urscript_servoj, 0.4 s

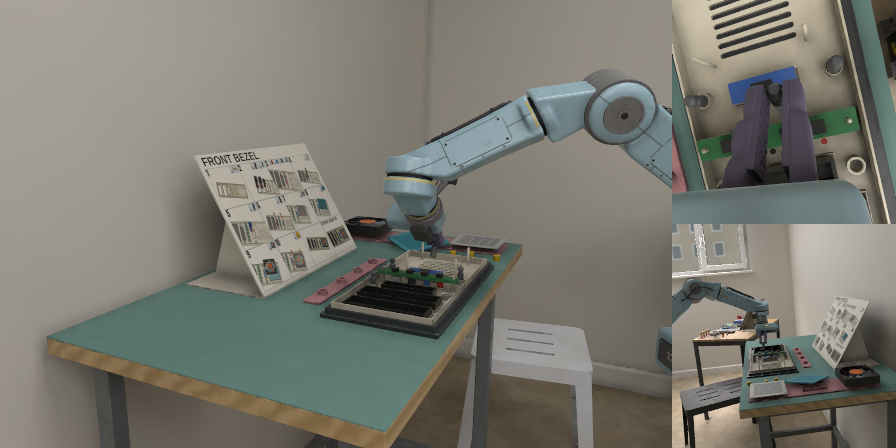R joints -9 48 -21 72 -56 99 -89, 611 -140 103, -37 -61 -70, -85 53 -1, 10. Torso joints 418. Base. Camera 806 896 352, 0 -98 -21, -100 0 0
servoj([-0.1613, 0.8405, -0.3721, 1.2627, -0.9784, 1.7331, -1.5464])
rq_move(219)
set_torso([0.418])
set_base([0.000, 0.000, 0.0000])

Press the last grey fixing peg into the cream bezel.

servoj([-0.3913, 0.7539, -0.3945, 1.6013, -1.2357, 1.3923, -1.3439])
rq_move(254)
